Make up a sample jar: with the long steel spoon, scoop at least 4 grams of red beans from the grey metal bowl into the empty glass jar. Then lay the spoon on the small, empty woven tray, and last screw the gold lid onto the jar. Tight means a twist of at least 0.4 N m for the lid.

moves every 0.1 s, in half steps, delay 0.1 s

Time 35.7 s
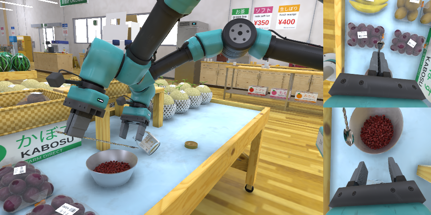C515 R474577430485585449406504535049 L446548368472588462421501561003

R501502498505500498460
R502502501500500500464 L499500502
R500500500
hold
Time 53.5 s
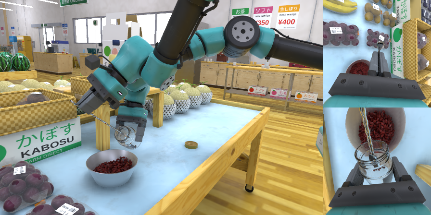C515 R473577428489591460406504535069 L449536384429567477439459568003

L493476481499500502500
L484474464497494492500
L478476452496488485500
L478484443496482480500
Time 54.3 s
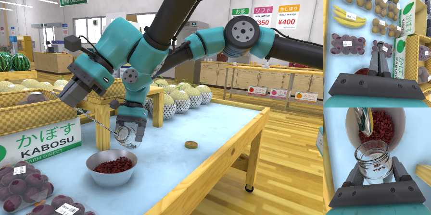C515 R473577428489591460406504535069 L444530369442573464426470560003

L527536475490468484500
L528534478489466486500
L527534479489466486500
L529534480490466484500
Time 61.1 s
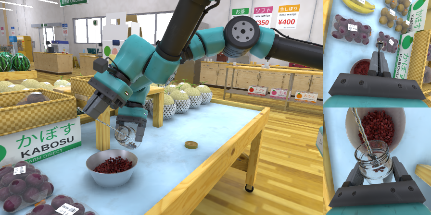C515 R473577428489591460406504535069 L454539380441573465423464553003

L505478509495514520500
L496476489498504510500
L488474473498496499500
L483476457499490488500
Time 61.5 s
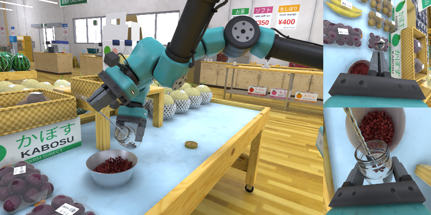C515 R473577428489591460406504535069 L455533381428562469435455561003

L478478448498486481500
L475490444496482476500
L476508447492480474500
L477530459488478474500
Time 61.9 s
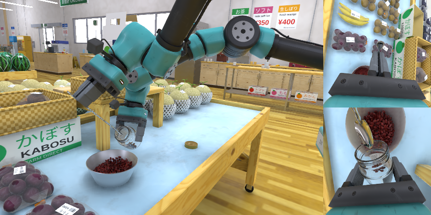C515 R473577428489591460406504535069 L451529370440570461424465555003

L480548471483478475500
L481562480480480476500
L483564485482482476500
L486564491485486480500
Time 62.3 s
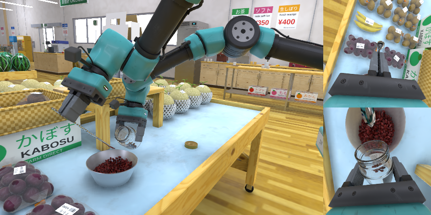C515 R473577428489591460406504535069 L446539363461575446412487545003

L492558494491490487500
L496552498496496494500
L499544502502498496500
L500540504505500498500
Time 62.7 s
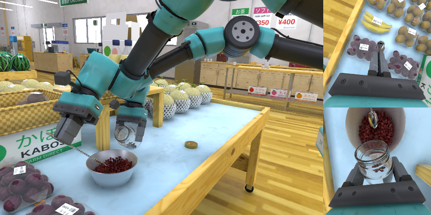C515 R473577428489591460406504535069 L444551362474574438408500538003

L502538505508500497500
L504538506511500496500
L504538506513500495500
L503534508514500493500
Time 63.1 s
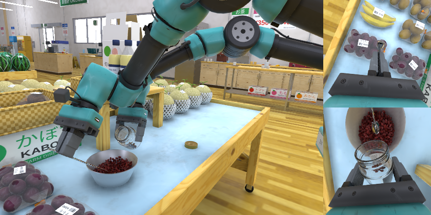C515 R473577428489591460406504535069 L445560363476578442408500538003

L503534508517500492500
L503534508517500492500
L504532506519500493500
L504530506519500493500
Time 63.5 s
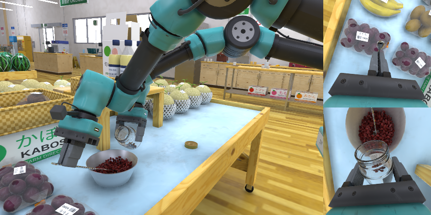C515 R473577428489591460406504535069 L445568364480586452408500538003

L502526505519500491500
L501522503519500491500
L502520501517500492500
L500518500517500492500
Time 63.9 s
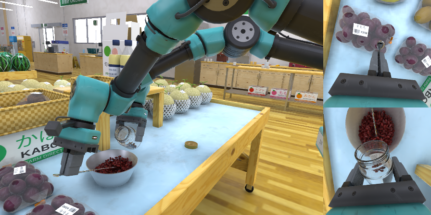C515 R473577428489591460406504535069 L446574365485592465408500538003

L500516500517500492500
L500512500516502494500
L501512503516502494500
L501508503513500495500
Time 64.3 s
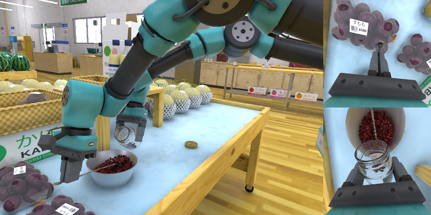C515 R473577428489591460406504535069 L446577365490597476408500539003

L500506500511498496500
L499502497509500495500
L497500492510500493500
L495498487511500496500
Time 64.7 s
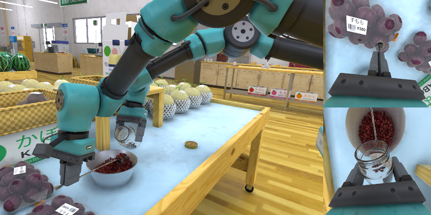C515 R473577428489591460406504535069 L446579365493599484408500539003

L493498481511500496500
L492494479509500495500
L489490475508500497500
L488484474508500497500
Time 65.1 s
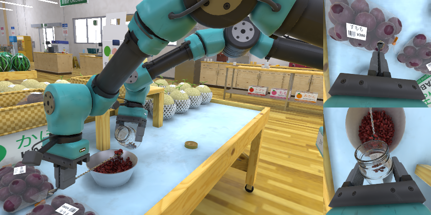C515 R473577428489591460406504535069 L444578362497600492408500539003

L489480475506500496500
L490474480506500496500
L493472486506500496500
L499472497505498498500
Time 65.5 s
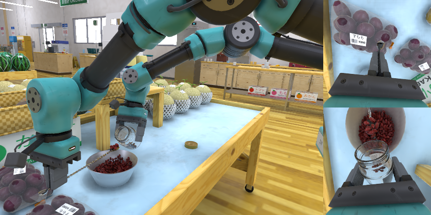C515 R473577428489591460406504535069 L442574357499600497408500539003

L504476511
L510482522
L514486531
L514486535497500501500
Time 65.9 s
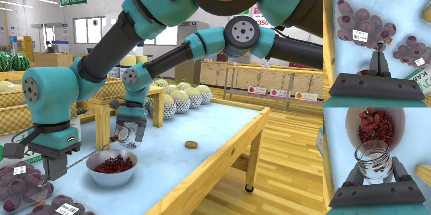C515 R473577428489591460406504535069 L443569358500600499407500538003

L514488535495502502500
L512490527495500502500
L508492517
L504498506
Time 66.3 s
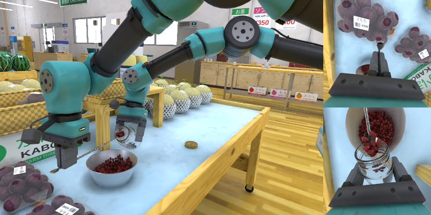C515 R473577428489591460406504535069 L446566365498600496408500538003

L501500503500502500500
hold
L500500500500500500500
hold
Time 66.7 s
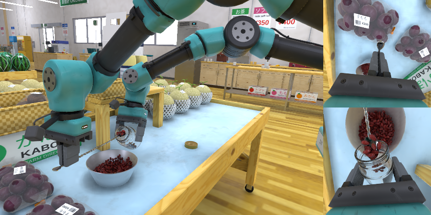C515 R473577428489591460406504535069 L446566366498600496408500539003

hold
hold
L502490505495500502500
L504478511489500506500
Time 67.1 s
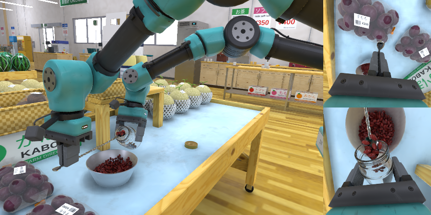C515 R473577428489591460406504535069 L446566366498600496408500538003

L506460516482500511500
L509450519477502516500
L509446524477504522500
L508450526479506526500
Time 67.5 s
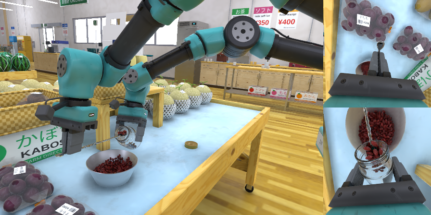C515 R473577428489591460406505535069 L447558369490598483408498539003

L508452526480506528500
L511454525482508529500
L511458525486510531500
L508464521490514531500
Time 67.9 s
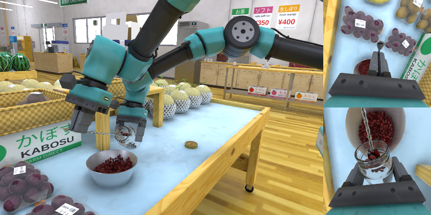C515 R473577428489591460406505535069 L449547375470590469412486544003

L505470522493516530500
L506472520495518531500
L507476519496518531500
L509476519496518531500
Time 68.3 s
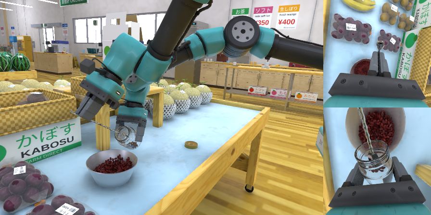C515 R473577428489591460406505535069 L451540380446578468422470555003

L509478518497518530500
L508478512498516523500
L499478497499508513500
L491476481497500501500
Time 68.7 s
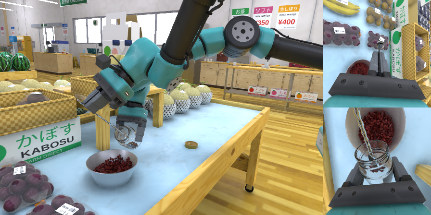C515 R473577428489591460406504535069 L452535383428564474438456565003

L484476464497494492500
R503498503497500501500 L481474451498488486500
R507500514489500504500 L478478443498482481500
R510502527481502509500 L476480443497480479500
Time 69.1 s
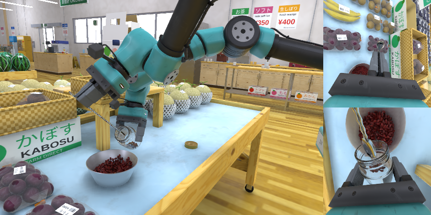C515 R473577428489591460406504535069 L450530376431566470434460563003

R516504541470502513500 L480472447499480482500
R522504548464500516500 L487460457504480486500
R532504559464502516500 L491450467509480491500
R540504565469504514500 L494444480511480496500
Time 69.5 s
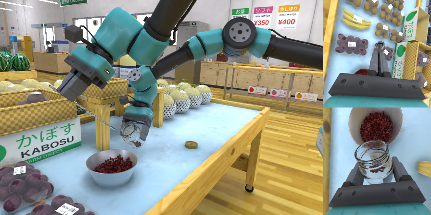C515 R476578435481580443406503535069 L446524365446575462421469552003

R549504571474506514500 L497448505512480497500
R556506574476508513500 L499456530512480497500
R561504579477510511500 L502460552512480497500
R560504576477510511500 L505464562513478495500
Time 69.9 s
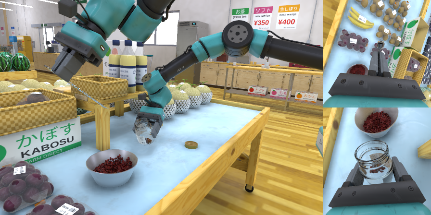C515 R486579450470564429408500539069 L445513365454580461413467537003

R561504579477510511500 L506466569515478496500
R561504579479510512500 L505466571514478498500
R559504578479508512500 L507466571514480498500
R561506579479508512500 L507466576514480498500
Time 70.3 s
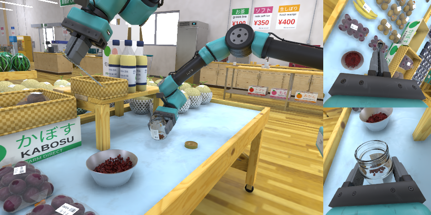C515 R499580467459548423411499546069 L446505379462585464408467519003

R561504579478510514500 L508470579514480498500
R559504578476510513500 L509478581512480499500
R555508572480508510500 L507496580508482506500
R551514566482508509500 L507514585505484513500
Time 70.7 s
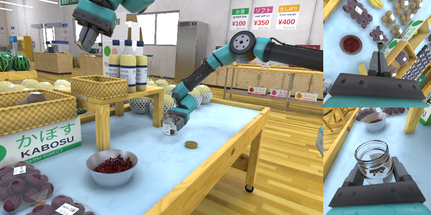C515 R512581484450531419415499553069 L448499396469589467406467501003

R536522545488506508500 L506530587502486519500
R521532527491504505500 L507540589502488521500
R508534510 L505546588502488521500
R503530503 L505546588502488521500
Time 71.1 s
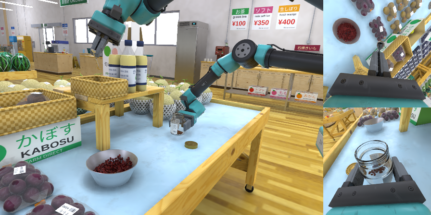C515 R520586494445520419417500556069 L449504415462586465411456490003

R500520500 L503548579499490517500
R500510500 L498544567497494512500
R500504500 L492538551493496506500
L489534537493498501500
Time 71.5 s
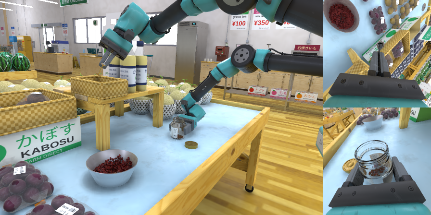C515 R521590495444519419418500557069 L449514432454580461418446484003

L490532526494500499500
L491530520495500497500
L493528515495500497500
L497524507
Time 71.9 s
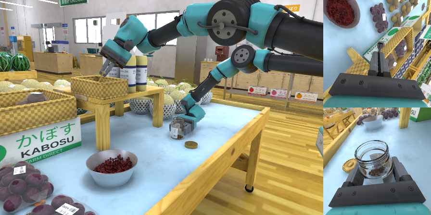C515 R521590495444519419418500557069 L447521439455579457417445486003

L499516502
L500510500
L500504500498502499500
hold
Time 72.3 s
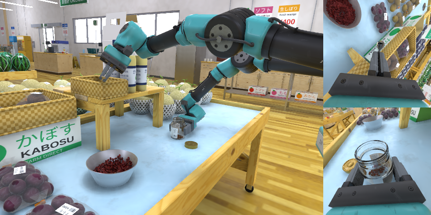C515 R521590495444519419418500557069 L447525440456578456417445487003

hold
L500502500498500499523
hold
hold
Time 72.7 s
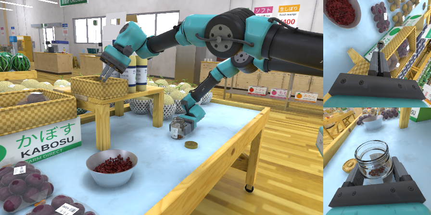C515 R521590495444519419418500557069 L447525440456578456417445487003

L500498500500500500500
L500500500
hold
L502498501
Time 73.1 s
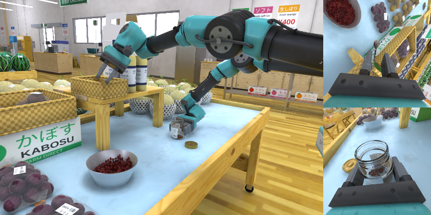C515 R521590495444519419418500557069 L447525440456578456417446487026

L506490501
L514480502
L530472507503498499500
L548476516505494498500
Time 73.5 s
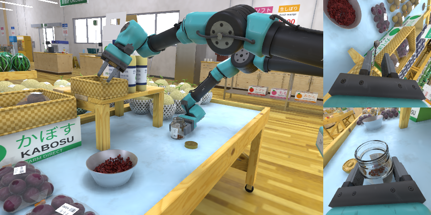C515 R521590495444519419418500557069 L448523440456578456417446487026

L566498519511486496500
L581528524514480493540
L590546524517478492540
L596554527519476491540
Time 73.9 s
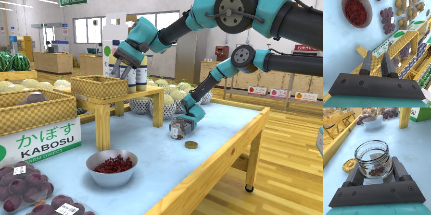C515 R521590495444519419418500557069 L462523444462582458417449476029

L597556527521474492540
L597556529521474492535
L595556528522474490500
L594556530520474490500
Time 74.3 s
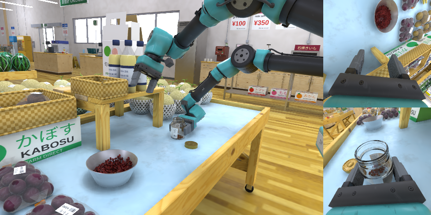C515 R521590495444519419418500557069 L483535450473590465422458454065

L595554528519474491500
L595556528521476492500
L593556528522476490500
L594556530520474490500
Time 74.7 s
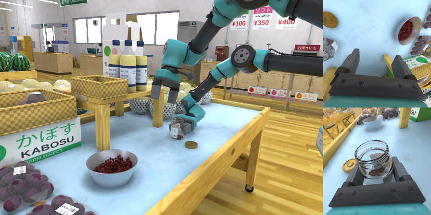C515 R521590495444519419418500557069 L503547457484596475430471434082

L594554530519474491500
L594554530521476492500
L592556529521476492500
L589558528519476491500
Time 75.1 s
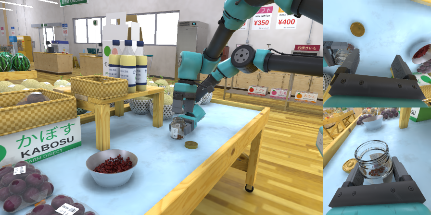C515 R521590495444519419418500557069 L524560464494599488443487419082

L571564522514482493500
L546570515511488496500
L523578508506494496500
L508580502
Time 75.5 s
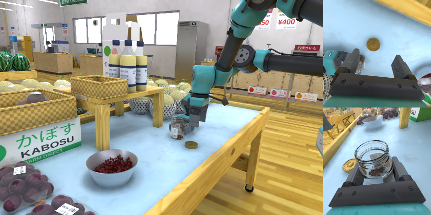C515 R521590495444519419418500557069 L539573469499600499455498411082

L500564500
L500540500502500501500
L499518502
L500506500
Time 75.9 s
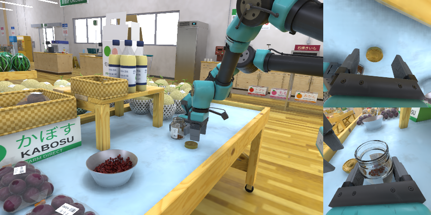C515 R521590495444519419418500557069 L540587469500600500456500410082

hold
hold
hold
L495506502
L490512507
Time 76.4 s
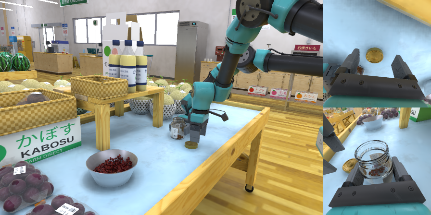C515 R521590495444519419418500557069 L540588469500600500456500410082

L482522511
L477528516
L477530516
L483530514
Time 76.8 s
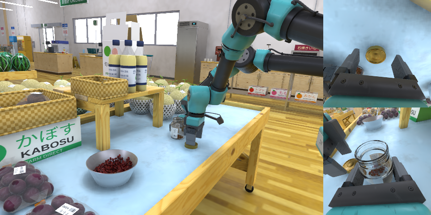C515 R521590495444519419418500557069 L536593472500600500456500410082

L488528508
L492522503
L497516503
L499510502
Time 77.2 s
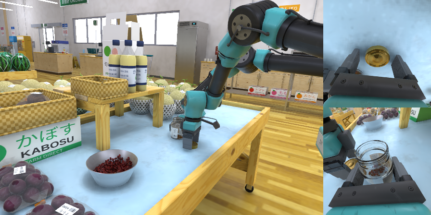C515 R521590495444519419418500557069 L533598473500600500456500410082

L499504502
hold
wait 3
L499500497
L500500496500500500460
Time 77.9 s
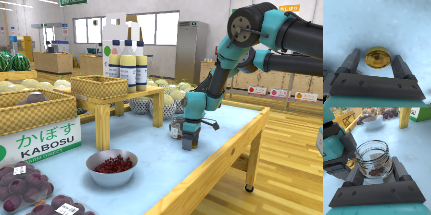C515 R521590495444519419418500557069 L533599474500600500456500410082

L499500497500500500460
L500500500500500500460
L500500500500500500460
L500500500500500500460
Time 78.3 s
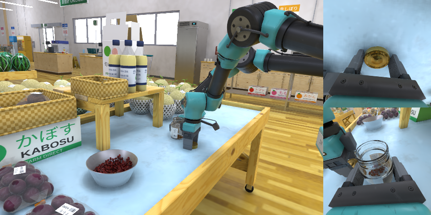C515 R521590495444519419418500557069 L533599473500600500456500410059

L500500500500500500490
L500500500500500500490
L500500500500500500490
hold
hold
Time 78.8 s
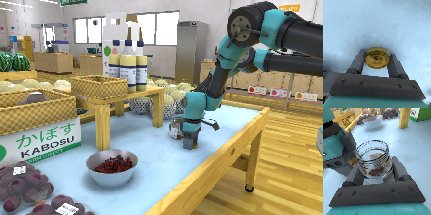C515 R521590495444519419418500557069 L533599473500600500456500410058

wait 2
L500490500
L500478500
L499462502500492500500
L498448504498482499500
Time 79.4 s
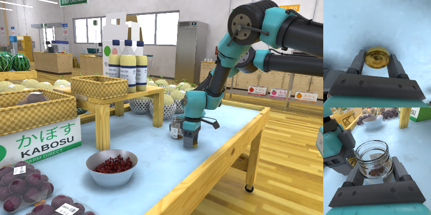C515 R521590495444519419418500557069 L533597473500600500456500410058

L497432505498468499500
L497426507500454500500
L493422510500444500500
L492428512500440500500
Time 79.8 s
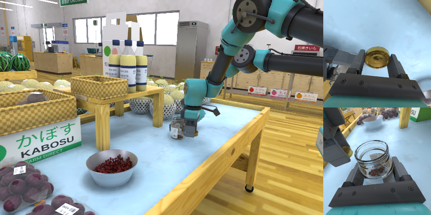C515 R521590495444519419418500557069 L533583474500600500478500403058

L490438517500436500500
L487454523500436500500
L484474530499438502500
L481490535499438502500
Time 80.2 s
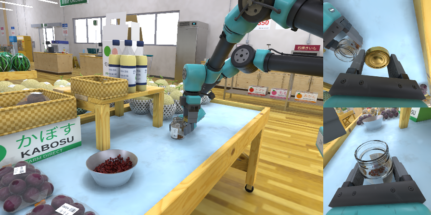C515 R521590495444519419418500557069 L530570478500600500524500403058

L480498539500438500500
L479498541500436500500
L479498541500436500500
L480500539500436500500
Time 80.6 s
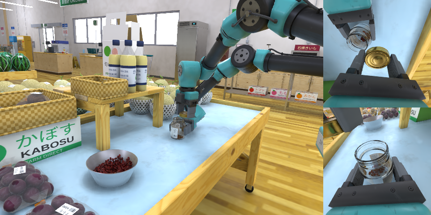C515 R521590495444519419418500557069 L526568486500600500566500425058

L480500539501438503500
L481502537501442503500
L484508530500454500500
L489516519500468500500
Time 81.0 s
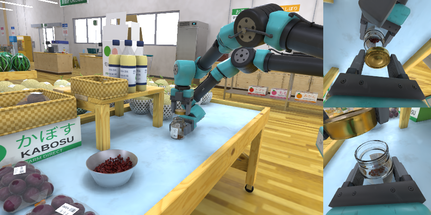C515 R521590495444519419418500557069 L522568494500600500593500463058

L493522510500482500500
L498524504
L500522500
L500514500
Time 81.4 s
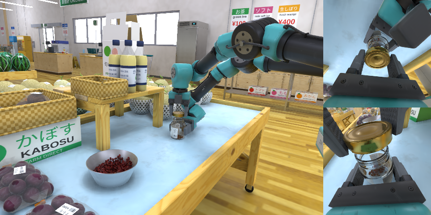C515 R521590495444519419418500557069 L520572497500600500598499479058

hold
hold
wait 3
L502502501
L504502500
